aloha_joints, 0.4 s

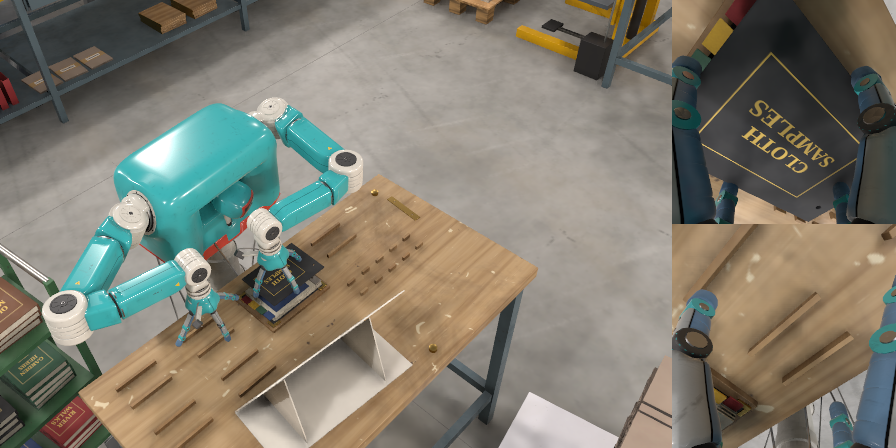R joints 68 80 -61 142 93 -86 -100, 299 -275 93, 2 0 -100, -100 4 -2, 126, tips 0 -73 123, 95 0 110, 0 72 124, -96 0 109. L joints 91 13 -72 97 -91 97 -84, 327 -44 83, 0 10 -100, -100 9 1, 126, tips 0 72 123, 82 0 118, 0 -71 123, -76 0 121. Torso joints 426. Base. Camera 1271 -843 1494, -47 53 -71, 77 64 -4
[1.581, 0.225, -1.253, 1.696, -1.587, 1.690, -1.458, 1.00, 0.000, 0.072, 0.123, 0.082, 0.000, 0.118, 0.000, -0.071, 0.123, -0.076, 0.000, 0.121, 1.184, 1.400, -1.056, 2.485, 1.616, -1.508, -1.744, 1.00, 0.000, -0.073, 0.123, 0.095, 0.000, 0.110, 0.000, 0.072, 0.124, -0.096, 0.000, 0.109, 0.426, 0.000, 0.000, 0.000]

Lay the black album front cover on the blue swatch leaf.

[1.584, 0.180, -1.266, 1.635, -1.598, 1.678, -1.466, 0.92, 0.000, 0.042, 0.128, 0.077, 0.000, 0.121, 0.000, -0.027, 0.127, -0.077, 0.000, 0.121, 1.184, 1.401, -1.056, 2.485, 1.617, -1.507, -1.744, 1.00, 0.000, -0.072, 0.123, 0.096, 0.000, 0.108, 0.000, 0.072, 0.124, -0.095, 0.000, 0.109, 0.426, 0.000, 0.000, 0.000]
